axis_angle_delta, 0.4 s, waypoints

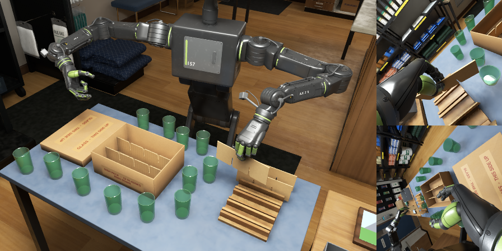R 374 -391 295, 2 100 -1, 57 -1 -82, 64, tips 15 7 124, 24 86 126, 6 86 125, -10 40 66, -22 39 60. L 472 264 214, 5 -2 -100, -92 39 -5, 0, tips 15 -38 124, 24 -51 125, 6 -51 125, -10 -41 57, -22 -41 52. Base. Camera 1361 344 981, -77 -24 -60, -33 95 3

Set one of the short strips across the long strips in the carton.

right position: 0.0 -0.1 0.0; thumb: 0.0 0.0 0.0; index: 0.0 0.0 0.0; middle: 0.0 0.0 0.0; ring: 0.0 0.0 -0.1; little: 0.0 0.0 0.0
left position: -0.2 -12.1 -0.4; rotation: -0.01 0.02 -1.00 18.4; thumb: 0.2 -1.3 -0.4; index: -0.2 0.6 -0.3; middle: -0.1 0.6 -0.3; ring: -0.1 -0.2 -0.1; little: 0.0 0.0 0.0
base: 0.0 0.0 0.0
